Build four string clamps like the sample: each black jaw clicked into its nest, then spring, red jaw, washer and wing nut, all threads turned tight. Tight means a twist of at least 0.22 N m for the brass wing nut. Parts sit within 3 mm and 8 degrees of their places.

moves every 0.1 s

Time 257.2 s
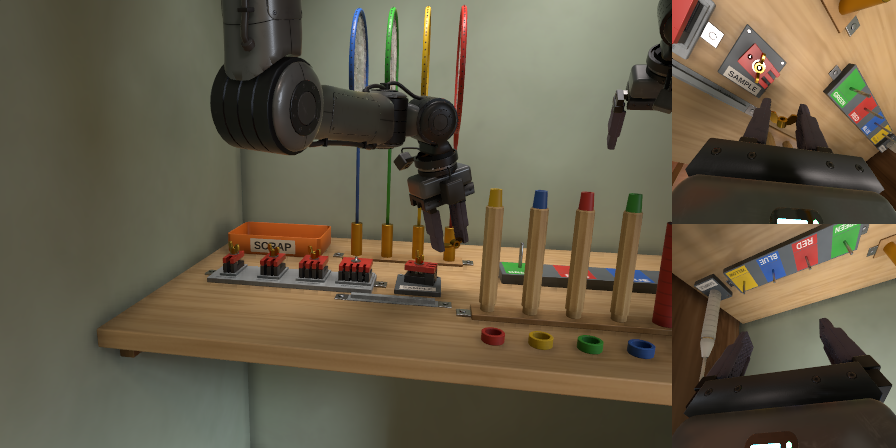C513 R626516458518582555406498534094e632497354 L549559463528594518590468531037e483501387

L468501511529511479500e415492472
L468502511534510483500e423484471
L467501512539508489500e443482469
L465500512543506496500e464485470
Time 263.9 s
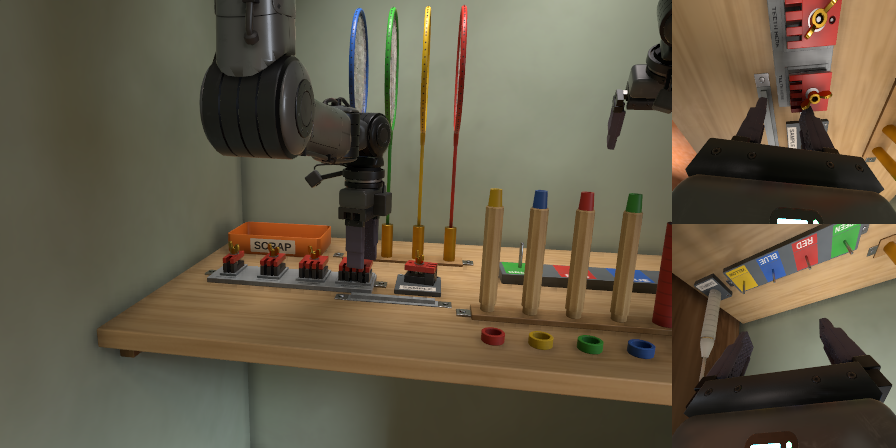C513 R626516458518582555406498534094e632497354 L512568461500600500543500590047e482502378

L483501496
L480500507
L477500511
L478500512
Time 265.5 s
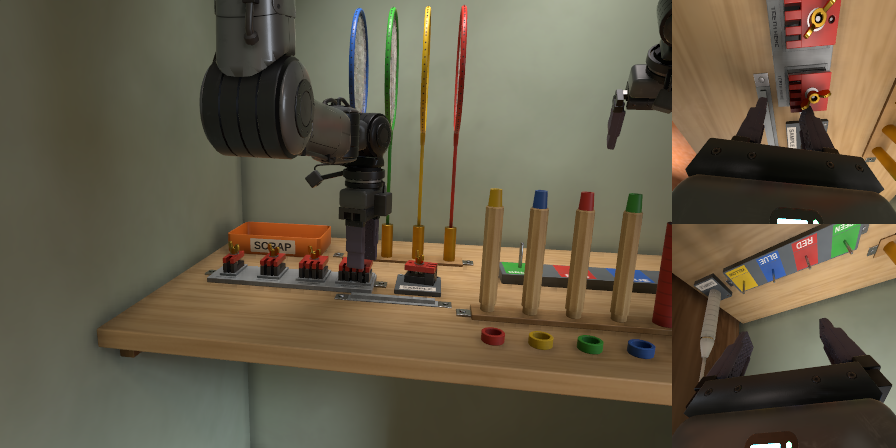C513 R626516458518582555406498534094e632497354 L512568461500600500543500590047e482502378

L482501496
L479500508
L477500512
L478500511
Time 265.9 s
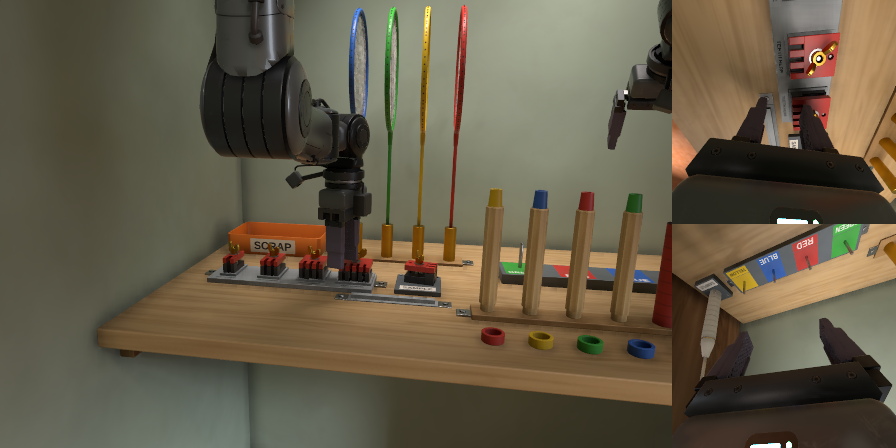C513 R626516458518582555406498534094e632497354 L503568463500600500543500590047e482502377

L485500512
L499500518
L510499523
L516499516
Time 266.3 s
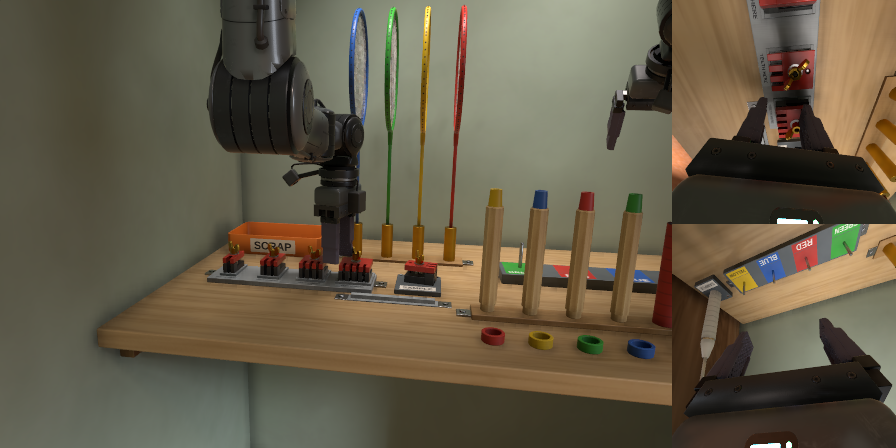C513 R626516458518582555406498534094e632497354 L503568471500600500543500590047e482502384

L517499505
L520500493
L524500489
L523501488
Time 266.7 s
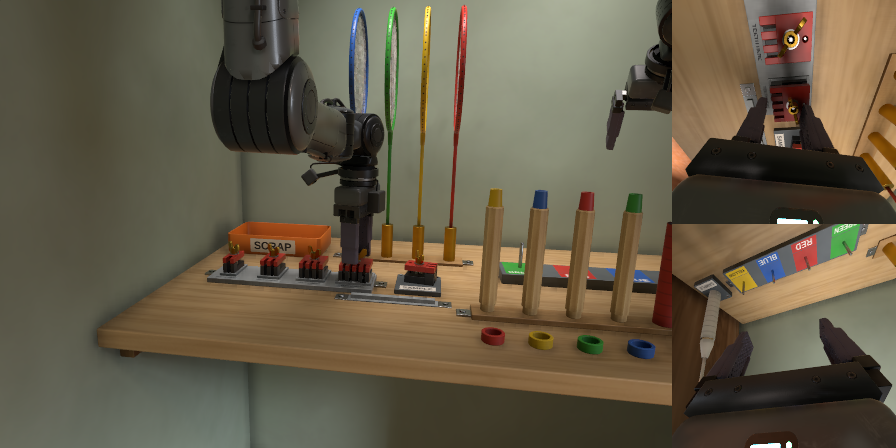C513 R626517458518582555406498534094e632497354 L511568469500600500543500590047e483502385

L515501488
L500500482
L490500476
L485501483
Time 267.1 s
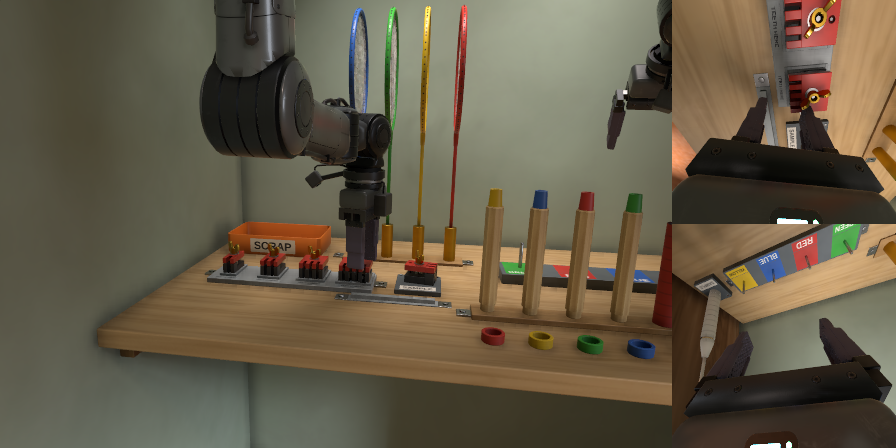C513 R626516458518582555406498534094e632497354 L512568461500600500543500590047e482502378

L482501496
L480500508
L477500512
L478500511
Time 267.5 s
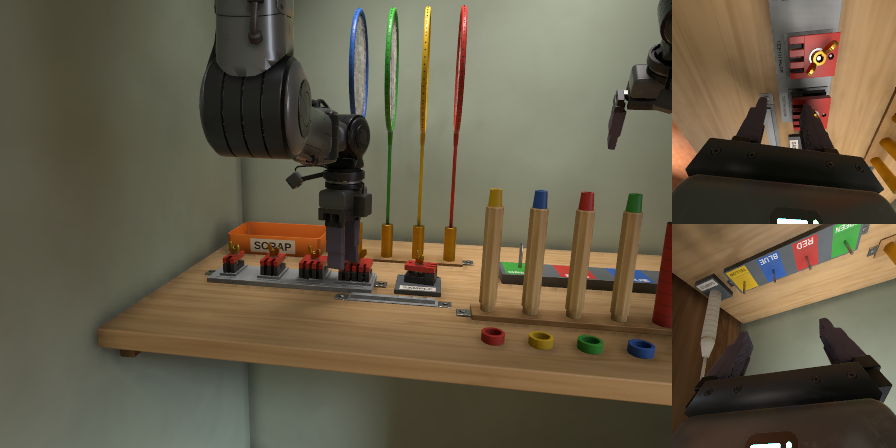C513 R626516458518582555406498534094e632497354 L503569463500600500543500590047e482502378

L484499510
L493500506
hold
hold
hold
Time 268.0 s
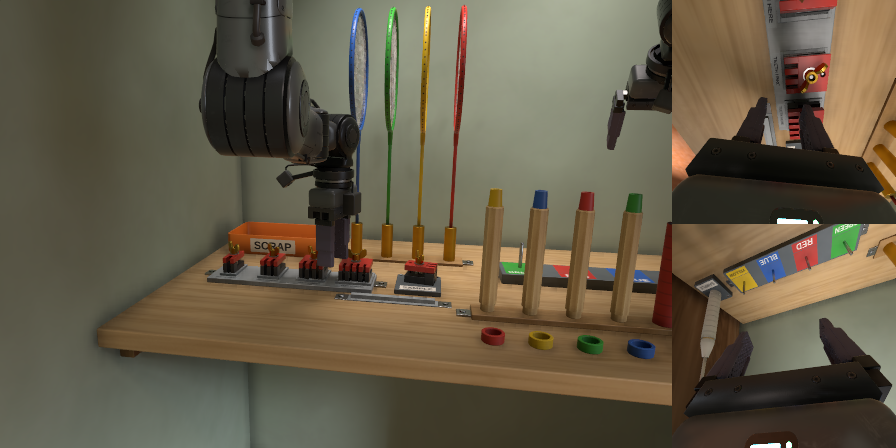C513 R626516458518582555406498534094e632497354 L500568465500600500543500590047e482502379

L506500513
L512500523
L517499518
L518499504
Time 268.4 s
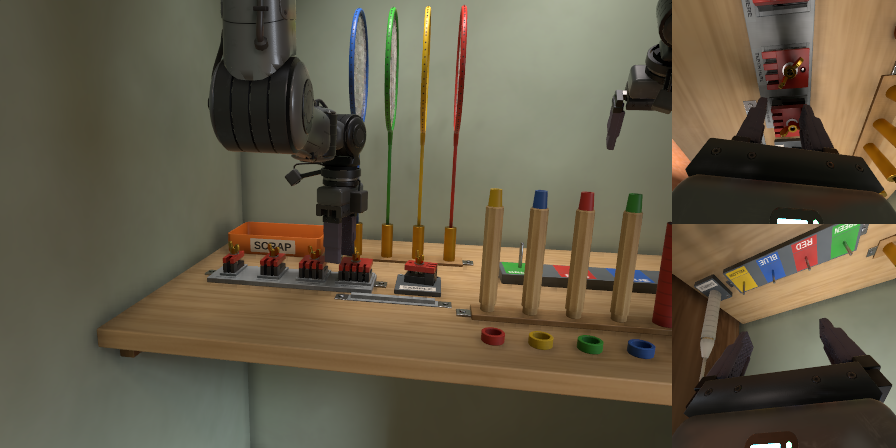C513 R626516458518582555406498534094e632497354 L504568472500600500543500590047e482501386

L520500492
L523500488
L522500488
L515501488
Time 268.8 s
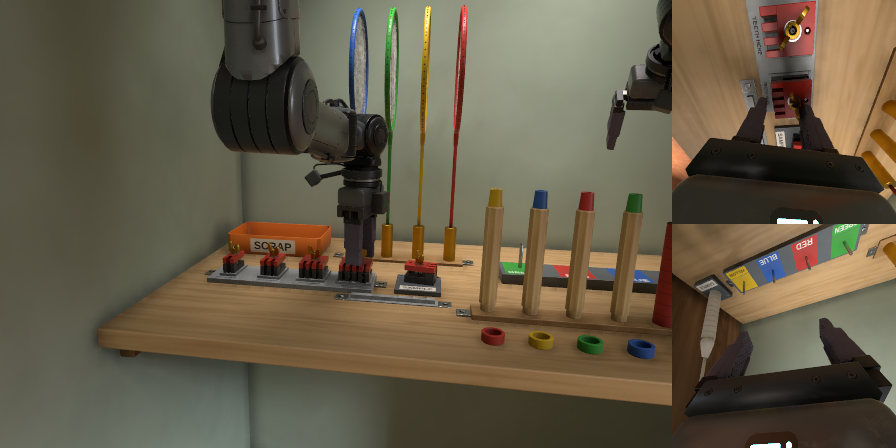C513 R626516458518582555406498534094e632497354 L512568468500600500543500590047e483502384

L501500482
L490500477
L484501484
L482501496
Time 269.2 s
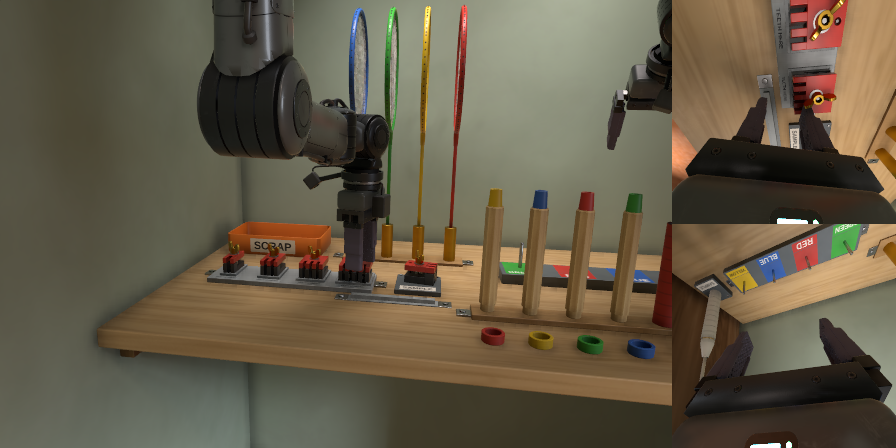C513 R626517458518582554406498534094e632497354 L511569460500600500543500590047e481502377

L480500507
L477500512
L478500512
L485500512
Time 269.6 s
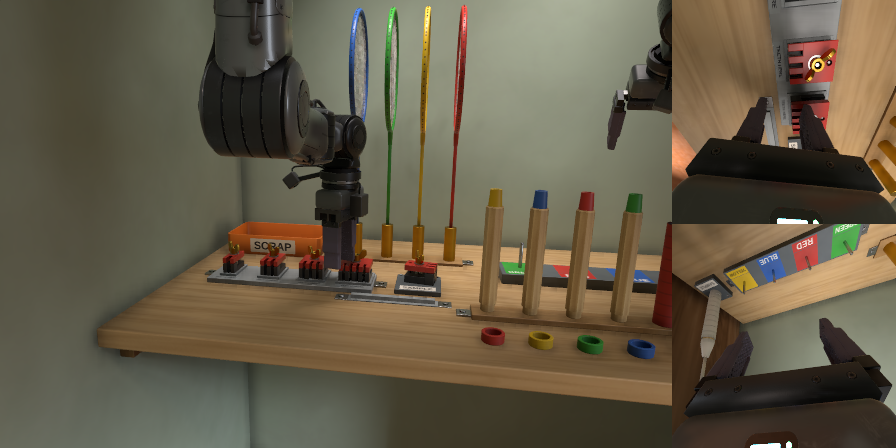C513 R626516458518582555406498534094e632497354 L502569464500600500543500590047e481502379

L499500518
L510500523e506499521
L516499516
L517499504
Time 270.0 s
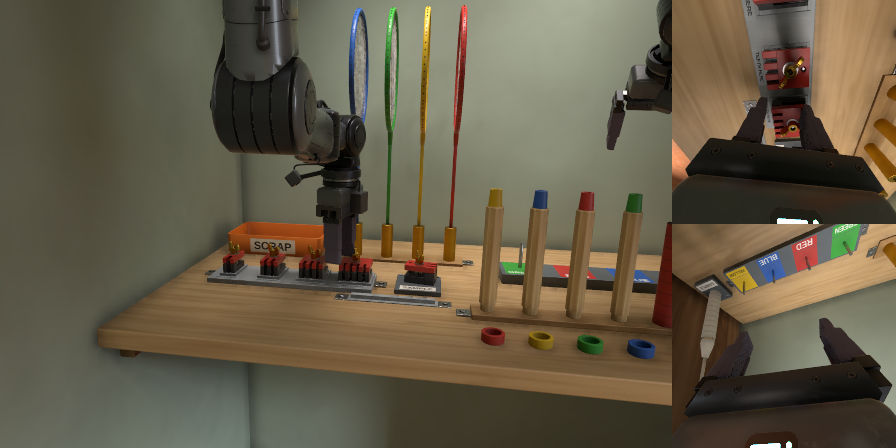C513 R626516458518582555406498534094e631498354 L504569471500600500543500590047e483502385

L520500493
L524500489
L523500488
L515500491
